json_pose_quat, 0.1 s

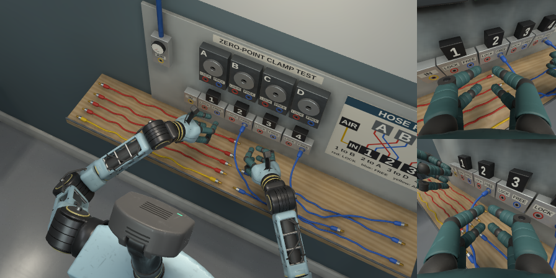R 576 -54 156, 69 59 -42, 65 -76 0, 4, tips 19 -10 131, 19 10 131, -19 10 131, -19 -10 131. L 599 118 174, 76 -37 -54, -43 -90 0, 16, tips 19 17 131, 19 -16 131, -19 -16 131, -19 17 131. Base. Camera -235 -261 1559, 48 22 -85, 44 -90 2
{"right": {"position": [0.576, -0.054, 0.156], "rotation": [0.187, -0.789, -0.293, -0.507], "gripper": 0.004, "thumb": [0.019, -0.010, 0.131], "index": [0.019, 0.010, 0.131], "middle": [-0.019, 0.010, 0.131], "ring": [-0.019, -0.010, 0.131]}, "left": {"position": [0.599, 0.118, 0.174], "rotation": [0.109, 0.854, -0.194, 0.470], "gripper": 0.016, "thumb": [0.019, 0.017, 0.131], "index": [0.019, -0.016, 0.131], "middle": [-0.019, -0.016, 0.131], "ring": [-0.019, 0.017, 0.131]}, "base": [0.000, 0.000, 0.000]}

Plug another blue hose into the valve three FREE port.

{"right": {"position": [0.572, -0.047, 0.118], "rotation": [0.242, -0.754, -0.370, -0.486], "gripper": 0.006, "thumb": [0.019, -0.013, 0.131], "index": [0.019, 0.013, 0.131], "middle": [-0.019, 0.013, 0.131], "ring": [-0.019, -0.013, 0.131]}, "left": {"gripper": 0.017, "thumb": [0.019, 0.017, 0.132], "index": [0.019, -0.017, 0.131], "middle": [-0.019, -0.017, 0.131]}}
